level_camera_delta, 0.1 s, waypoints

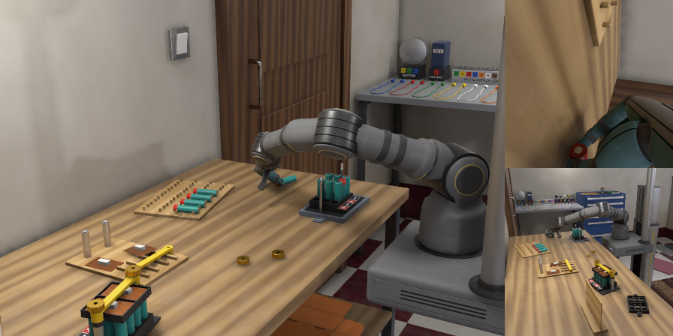R 53 560 1632, 55 71 44, -63 0 78, 7, tips 13 23 105, 13 50 106, 5 36 62. Base. Camera 573, -1 30 95, 100 3 0

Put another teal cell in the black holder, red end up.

R500500500500500500493t501510496i502490496m500500497 B500499500
